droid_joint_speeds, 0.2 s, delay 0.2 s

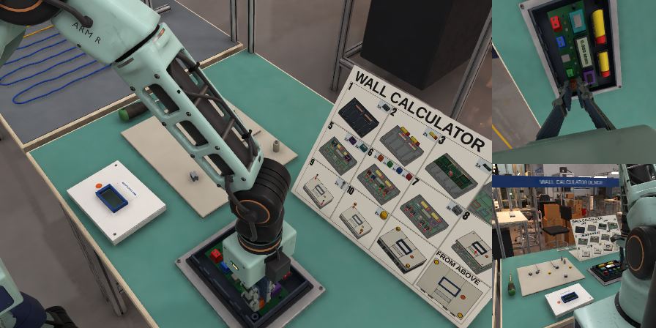R joints 23 42 -21 106 25 36 31, 404 -303 51, 1 0 -100, 100 0 1, 13. Torso joints 424. Base. Camera 140 -582 790, 44 52 -73, 76 -65 0

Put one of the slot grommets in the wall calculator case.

[-0.03, -0.08, -0.04, 0.01, -0.04, 0.07, 0.03, 0.81, 0.001, 0.000, 0.000, 0.00]
